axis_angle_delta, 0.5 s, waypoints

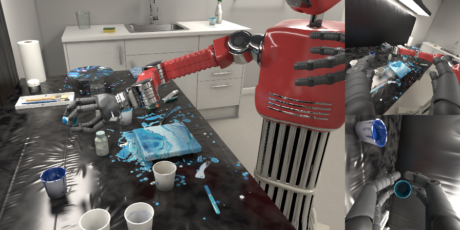R 644 -555 168, 69 -66 -30, 33 -7 94, 6, tips 18 -11 144, 18 10 144, -18 21 147, -18 -22 147. L 473 35 402, -7 -98 -16, -97 3 25, 126, tips 18 74 147, 18 -74 147, -18 -74 147, -18 74 147. Camera 1158 92 560, -78 -45 -43, -50 86 0

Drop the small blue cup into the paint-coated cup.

right position: -13.4 -3.5 -0.9; rotation: 0.86 -0.28 -0.43 30.9; gripper: 0.6; index: 0.0 0.0 0.0; middle: 0.0 -1.2 -0.3; ring: 0.0 1.2 -0.3
left position: 0.0 0.0 0.0; rotation: 0.34 -0.44 0.83 0.1
